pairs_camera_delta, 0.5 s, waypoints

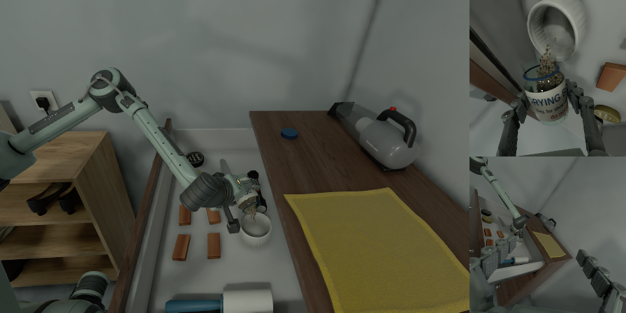R -164 156 128, 63 -38 68, 73 -1 -69, 116. L 30 104 678, 40 15 91, -77 58 24, 63. Camera 582, 4 -81 -59

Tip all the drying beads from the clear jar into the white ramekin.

R: position x=+0 y=+0 z=+0 | L: position x=+1 y=+0 z=-10 rotation rx=+11.1 ry=-1.5 rz=+4.1 grip=-5
